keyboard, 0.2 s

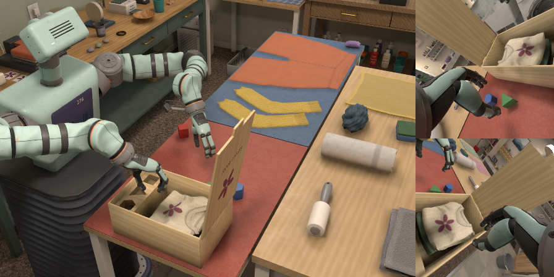R -167 781 881, 5 100 -1, 100 -5 -6, 30, tips 12 18 104, 18 60 105, 3 61 105. L -37 839 1117, 3 100 -6, -50 7 86, 57, tips 13 -5 104, 18 -74 105, 4 -74 105. Base. Camera 1004, -2 58 81, 100 3 0

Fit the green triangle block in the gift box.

R> x1 L> d11 f20 s8 e1
